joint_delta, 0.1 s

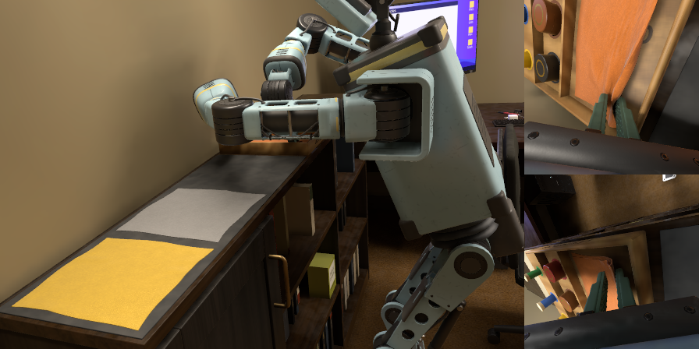R joints 140 1 -114 105 115 -97 91, 369 -68 29, 0 -56 -83, 0 83 -56, 14. L joints 112 14 -87 75 107 -63 57, 556 -66 28, 1 -56 -83, 0 83 -56, 14. Torso joints 449. Base. Camera -105 1283 429, 38 -86 -33, -92 -37 -10

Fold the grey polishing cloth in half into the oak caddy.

R501499502498502498500500 L501500501500501498500500
